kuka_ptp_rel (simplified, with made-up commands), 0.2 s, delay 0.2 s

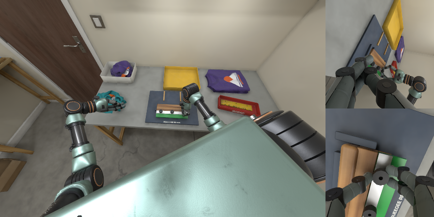R joints 1 22 101 22 -101 -165, 422 -343 858, 0 0 -100, -98 19 0, 21, tips 0 -19 145, 12 18 147, -12 19 146. L joints 22 0 84 58 -88 109, 573 36 1008, 18 -85 -50, 10 -49 87, 0, tips 0 -26 140, 12 -19 155, -12 -17 154. Torso joints 806. Base. Camera 116 -30 1554, 48 -23 -85, -42 -91 0

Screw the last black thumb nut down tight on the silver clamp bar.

R: PTP_REL {A1 -0.14, A2 0.18, A3 0.14, A4 0.10, A5 -0.02, A6 16.41}
R: GRIP(0.0)
R: SET_thumb({thumb_x 0.0, thumb_y 20.3, thumb_z -15.6})
R: SET_index({index_x 0.0, index_y -17.2, index_z -9.7})
R: SET_middle({middle_x 0.0, middle_y -17.1, middle_z -9.7})
L: PTP_REL {A1 -0.08, A2 0.04, A3 0.16, A4 0.05, A5 -0.02, A6 0.04}
